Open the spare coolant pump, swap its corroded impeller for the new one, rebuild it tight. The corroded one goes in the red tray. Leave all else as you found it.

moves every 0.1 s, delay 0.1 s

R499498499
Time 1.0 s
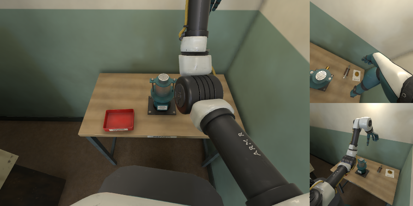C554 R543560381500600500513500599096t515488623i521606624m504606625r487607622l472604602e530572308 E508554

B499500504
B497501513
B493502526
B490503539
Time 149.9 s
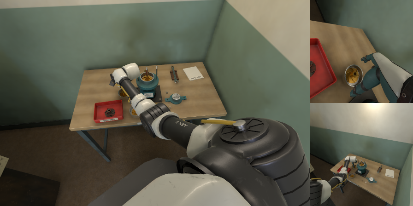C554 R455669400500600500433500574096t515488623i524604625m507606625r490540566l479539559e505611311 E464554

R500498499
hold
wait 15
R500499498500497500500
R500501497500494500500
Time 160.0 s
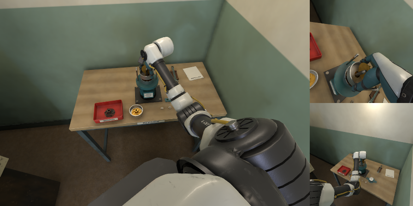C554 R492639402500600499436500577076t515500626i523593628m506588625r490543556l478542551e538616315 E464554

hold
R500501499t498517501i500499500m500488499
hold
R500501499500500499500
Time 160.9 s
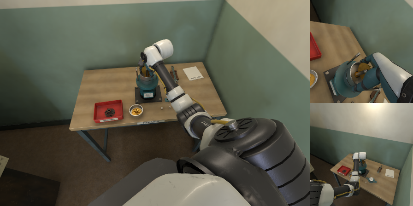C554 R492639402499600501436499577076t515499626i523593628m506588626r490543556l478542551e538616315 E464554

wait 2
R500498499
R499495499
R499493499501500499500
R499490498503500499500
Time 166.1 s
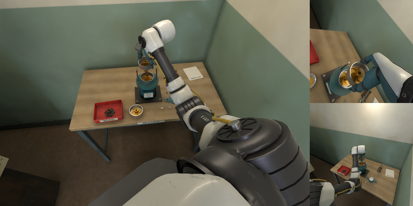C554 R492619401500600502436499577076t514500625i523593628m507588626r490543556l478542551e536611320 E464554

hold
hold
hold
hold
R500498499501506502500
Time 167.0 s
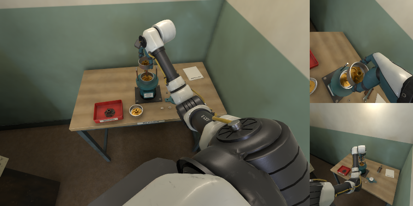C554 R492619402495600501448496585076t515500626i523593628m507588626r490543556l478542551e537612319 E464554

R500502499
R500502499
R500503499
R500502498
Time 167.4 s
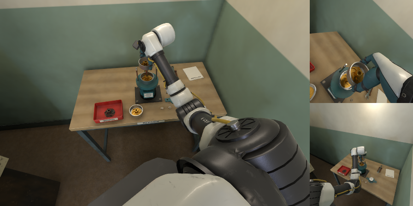C554 R492621403493600502453495588076t515500626i523593628m507588626r490543556l478542551e537613318 E464554

R500502498
R500502498
R499503498
R499503498
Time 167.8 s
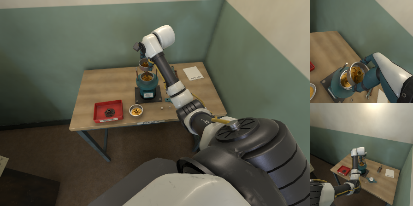C554 R492623402493600502453495588076t515500626i523593628m507588626r490543556l478542551e538614317 E464554

R499502499
R500502499
R500502498
R500503498t501517501m499487498
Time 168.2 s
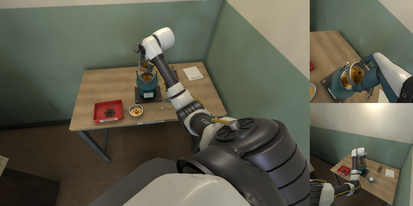C554 R492625403493600502453495588076t515500626i523593628m507588626r490543556l478542551e538615316 E464554

R500502498
R499502498
R499501498
hold
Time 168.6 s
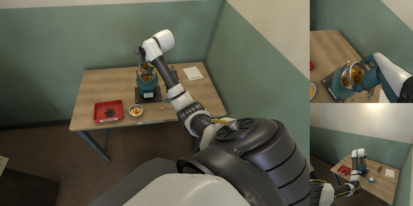C554 R492626402493600502453495588075t515500626i523593628m506588626r490543556l478542551e538615316 E464554

hold
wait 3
R500499498
R500502497
R499505497
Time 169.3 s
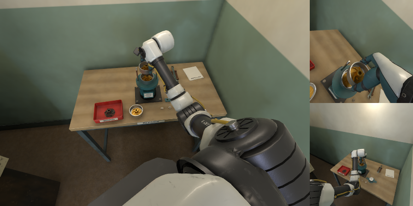C554 R492627402493600502453495588075t515500626i523593628m506588626r490543556l478542551e538616315 E464554

R499507497
R499510497
R499512496t499517501
R499512497
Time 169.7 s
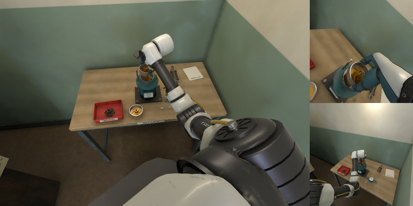C554 R492632402493600502453495588075t515500626i523593628m506588626r490543556l478542551e538617313 E464554

R500510498
R500507499
R500505498
R499503498
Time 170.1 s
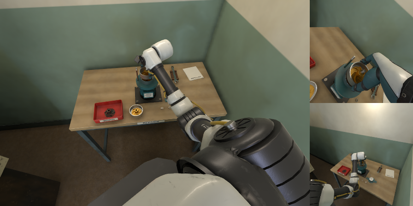C554 R492636401493600502453495588075t515500626i523593628m506588626r490543556l478542551e539618312 E464554

R499503498
R500502499
R500501499
Rt498517501i501500500
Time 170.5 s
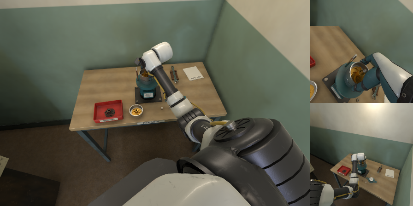C554 R492638401493600502453495588075t515500626i523593628m506588626r490543556l478542551e539619311 E464554

hold
R500498498
hold
hold
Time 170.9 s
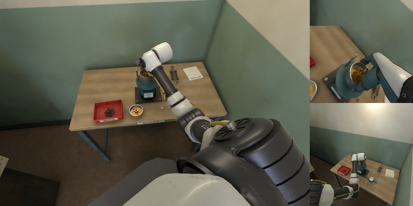C554 R492639401493600502453495588075t514500626i524593628m506588626r490543556l478542551e539619311 E464554

hold
R499498499t500512501m500490499
Rt500504501m500497500
Rt500499500i500501500m500501500
Rt500497500i500502500m500503500
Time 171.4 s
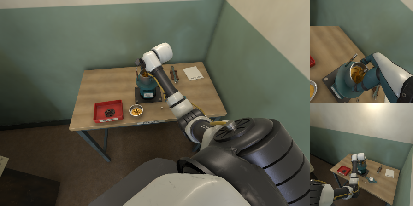C554 R492639401493600502453495588077t514499625i524593628m506589626r490543556l478542551e538619311 E464554

R500497498t500496500m500505500
R500496498t501492498i500507498m500518499r500498503l501498502
R500489499500499500500t501493498i500509497m500515499r500497504l500499503
R500480499i500510497r500498507l501498506
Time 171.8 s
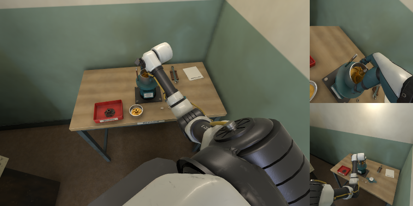C554 R492638401493600502453495588091t514492624i524595627m506602626r490542558l478541552e539619312 E464554

R500468499t501497499i500509497
R500463498499500499500r500499503l500500503
R499463499i500506498r500500502l500500502
R497471498498500499500r500500502
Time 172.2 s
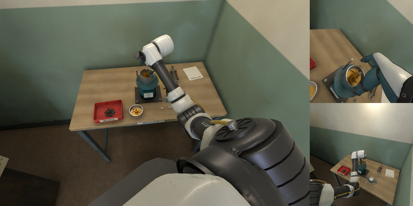C554 R492627401494600502452496588096t515488623i523600626m506606625r490540564l478540558e537615316 E464554

R490482493498499499500
R481492486498496499500i501504499l501500501
R472500476498493498500r500500501
R466505467499490498500
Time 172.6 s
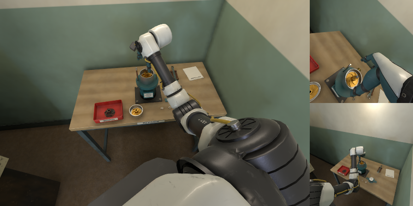C554 R487621398495600499449498586096t515488623i524604625m506607625r490540565l479539559e530615316 E464554

R468512458500487498500
R475520454500485499500
R485530454501483499500
R493537457501482499500
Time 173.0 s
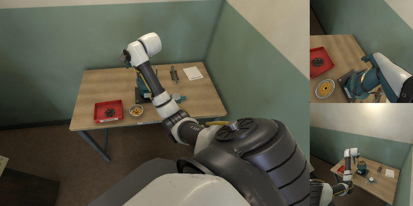C554 R477627383497600498435500576096t515488623i524605624m506607625r490540566l479539560e525622305 E464554

R498545463501481499500
R501549470500482499500
R502553478500484499500
R502554483501485499500
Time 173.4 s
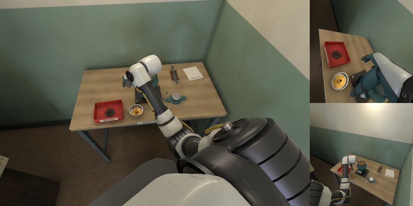C554 R476645370499600499419500558096t515488623i524606624m506607625r490540566l479539560e531629293 E464554

R502550489501488500500
R501542494501491500500
R500531497
R499521498500498500500
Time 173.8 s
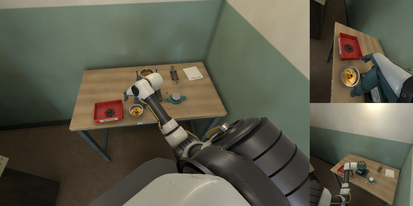C554 R477664366500600500411500545096t515488623i524606624m506607625r490540566l479539560e535631288 E464554

R499511499500499500500
hold
hold
R500498499
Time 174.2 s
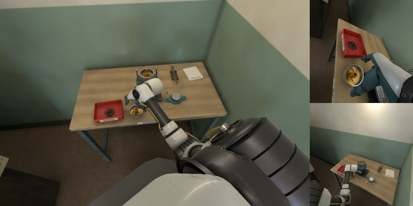C554 R476669366500600500410500544096t515488623i524606624m506607625r490540566l479539560e535631288 E464554

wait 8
R499498500
hold
hold
hold
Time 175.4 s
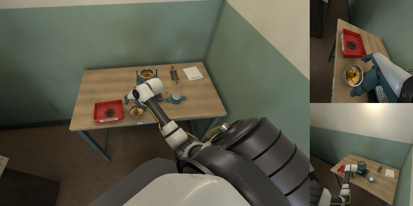C554 R476669366500600500410500544096t515488623i524606624m506607625r490540566l479539560e535631288 E464554

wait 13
R500501498500498500500
R500504498500496500500
R500512498500496500500
R500518498500497500500
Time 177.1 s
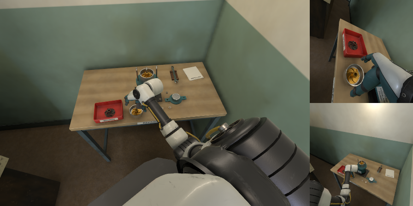C554 R477671366500600500409500540096t515488623i524606624m506607625r490540566l479539560e535631289 E464554

R499519498
R499516499
R499511499
R500508499
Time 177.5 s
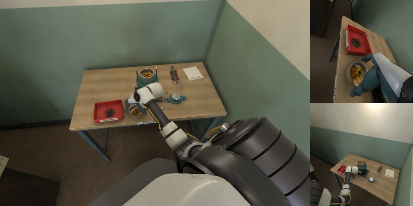C554 R476678366500600500408500539096t515488623i524606624m506607625r490540566l479539560e535631288 E464554

R500504499
hold
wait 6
Rt500502501i500498501m500499500
Rt500510501i500493501m500495500
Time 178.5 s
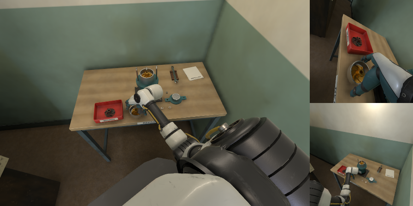C554 R476679366500600500408500539096t515488623i524605624m506607625r490540566l479539560e535631288 E464554

Ri500496501
Ri500497500m500495500
Rt500505500i500506498m500495500
Rt500507500m500495500
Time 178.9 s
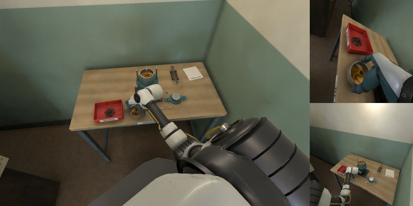C554 R476679366500600500408500539086t515498624i524597627m506601625r490540566l479539560e535631288 E464554

Rt500504500m500495500
Rt500501500m500495500
Rm500495500
Rm500495500
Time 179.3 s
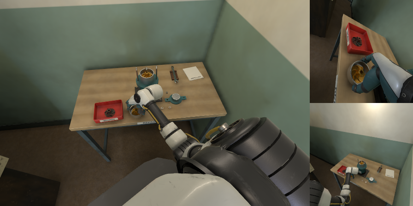C554 R477679366500600500408500539081t515501624i524600626m506594625r490540566l479539560e535631288 E464554

Rm501495500
Rt500503500m501500500
Rt500512501i500499500m500496500r500500499l500500499
Rt500520500i500495501m500492499r500500497l500500497
Rt501525499i500493502m500488499
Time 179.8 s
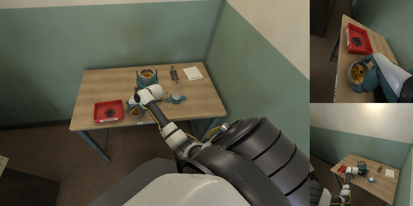C554 R476679366500600500408500539077t515503624i524598627m506591625r490540565l479539558e535631288 E464554

Rr500500497l501500497
Rt501524499m500488499r500500497l501501498
R499496499l501501498
R499491499r500500497l500500498
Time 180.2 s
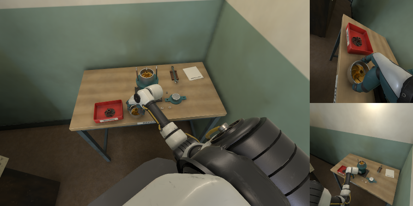C554 R477679366500600500408500539075t516504624i524597627m506592625r490540561l479540555e535631288 E464554

R499485499
R500479500501501500500i499494501m499487499r500501497l500500498
R500469500501503500500
R500458501500504500500
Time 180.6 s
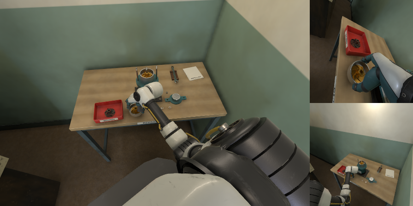C554 R477673366500600500409500541074t516505625i523596627m505592625r490541558l479540553e535631288 E464554

R501447502500505500500i500496501m500486499r500501498l500501498
R502441505500507500500
R504438508500509500500
R505438511500510500500r499502499l500501500
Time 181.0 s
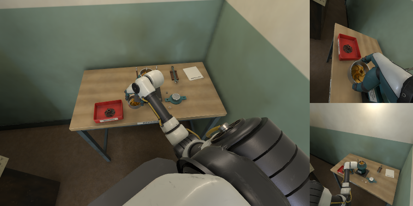C554 R477652368500600500413500549075t516505625i524598627m505592626r490541556l478541551e535629292 E464554

R508440516500510500500
R510442521500510500500
R512446528500510500500
R515450534500510500500t499521498m501486498
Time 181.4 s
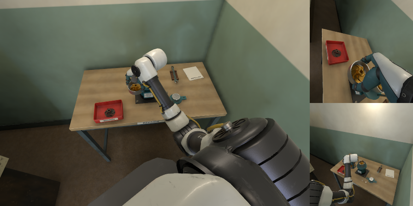C554 R481630376500600500420500560075t516505625i524598627m505592626r490543556l478542551e535623305 E464554

R518459541500509500500
R521468546500508500500
R521479544500507500500
R519487539500505500500
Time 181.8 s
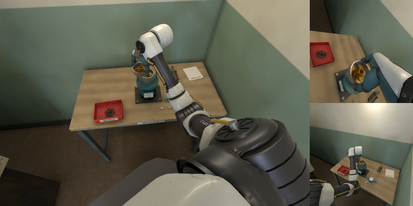C554 R489618393500600500427500569075t515505624i524598627m506592625r490543556l478542551e538612319 E464554

R513496527501503500500
R507502515
R503504505501501500500
hold
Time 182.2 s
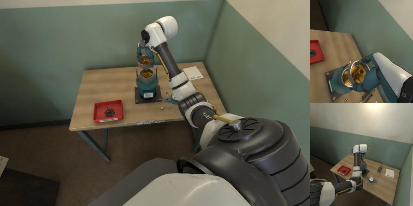C554 R492619401500600500429500571075t515505624i524598627m506592625r490543556l478542551e539609322 E464554

hold
hold
Rt501522499i499494501
hold
hold
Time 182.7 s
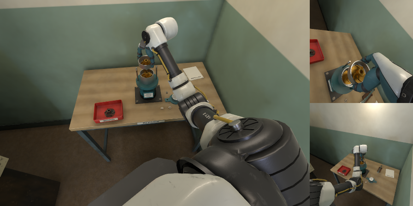C554 R492619401500600500429500571075t515505624i524597627m506592625r490543556l478542551e539609322 E464554

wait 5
R499497498
hold
hold
R500497498
hold
hold
R501499497499498500500
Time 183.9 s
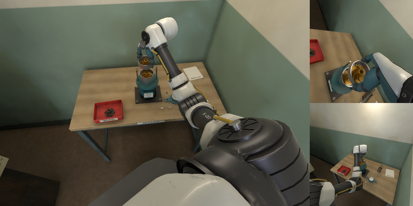C554 R492619401500600500429500571074t516505625i524596627m506593625r490543556l478542551e539609322 E464554

R501500497498497501500
R501502497
R500503498
R499504498
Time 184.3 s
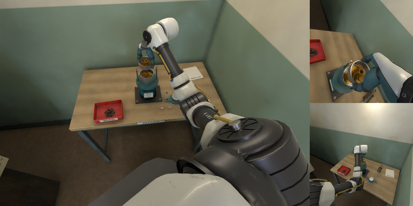C554 R493620401499600498428501569074t516505625i524596627m506593625r490543556l478542551e540609322 E464554

R499505498i499497501m500485499
R499506498
R500506499
R500507499
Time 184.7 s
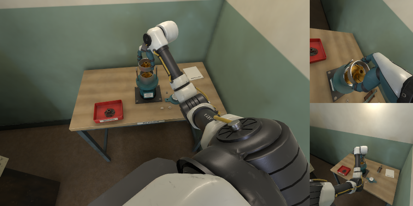C554 R492623400499600498428501569075t516505625i524598627m506593626r490543556l478542551e540610321 E464554

R500507498
R500508498
R500507498
R500509498
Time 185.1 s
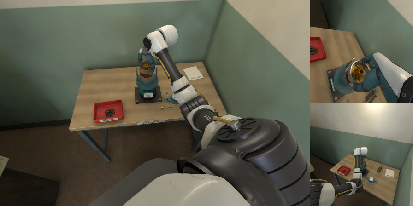C554 R493627401499600498428501569075t516505625i523598627m506592626r490543556l478542551e541611320 E464554

R500510497
R500508498
R500504498
R500501499
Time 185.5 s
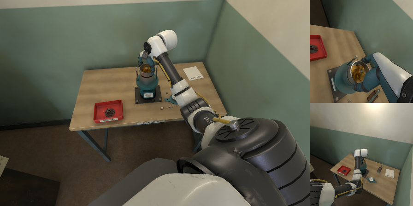C554 R493631400499600498428501569075t516505625i523598627m506592626r490543556l478542551e541613318 E464554

R500500498
R499500499
hold
hold
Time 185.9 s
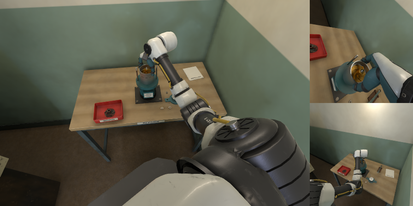C554 R493633400499600498428501569075t516505625i523598627m506592626r490543556l478542551e541613318 E464554

R500497498
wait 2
Rt500520499m501486499
R500498498t500510500i500497501m501493500
Rt500499500i500501500m500501500
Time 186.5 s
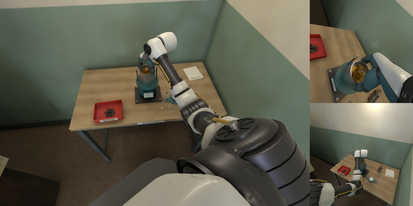C554 R493633400499600498428501569075t515505625i523598627m506593626r490543556l478542551e541613318 E464554

Rt500498500i500502500m500502500
Rt500496500m500504500
Rt500484498i500503499m500512500r500498502l500499502
R500497499i500504499m500514499r500499504l500499503
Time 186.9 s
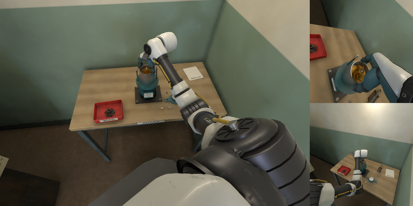C554 R493633400499600498428500569082t515501625i524600626m506597626r490543556l478542551e541613318 E464554

R500490499i500504499m500508500r501497504l501498505
R500482499t500497500i500503499m500502500r500499506l501499503
R500472499i500502499r500500504l500500503
R499468498r500500504l500500502
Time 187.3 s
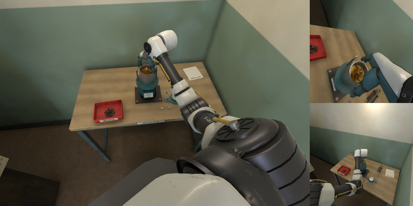C554 R493629400499600498428501569096t515487623i524604625m506607626r490540562l478540556e541611320 E464554

R499475498
Rr500500502l501500501
Rl501500501
Rr500500501
